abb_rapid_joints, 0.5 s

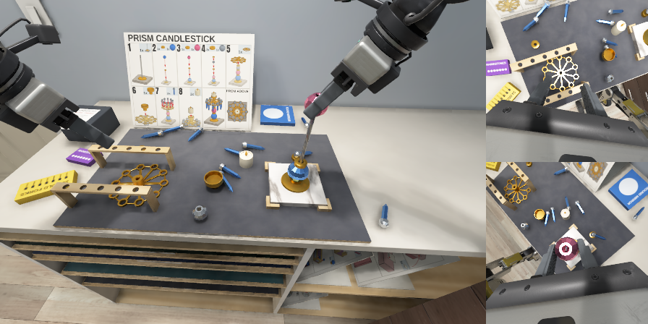R joints 121 48 -104 107 -66 63 -3, 458 -108 236, 25 43 -87, 87 -50 0, 40. L joints 138 80 -123 122 -80 74 10, 407 295 191, 36 -22 -91, -52 -85 0, 58. Torso joints 334. Base. Head 3 44. Camera 122 5 411, 72 4 -69, 6 -100 0
T_ROB_R: MoveAbsJ [121.1,47.9,-103.9,107.3,-66.4,63.4,-3.0], vmax, fine, tool0;
T_ROB_R: g_MoveTo 39.6;
T_ROB_L: MoveAbsJ [138.3,79.8,-122.6,122.0,-79.5,73.9,9.9], vmax, fine, tool0;
T_ROB_L: g_MoveTo 57.9;
Set_torso [333.5];
Set_base [0.0,0.0,0.0];
Set_head [3.3,43.9];

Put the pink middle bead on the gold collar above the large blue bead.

T_ROB_R: MoveAbsJ [115.9,49.1,-106.7,110.9,-72.8,57.3,-1.4], vmax, fine, tool0;
T_ROB_R: g_MoveTo 29.7;
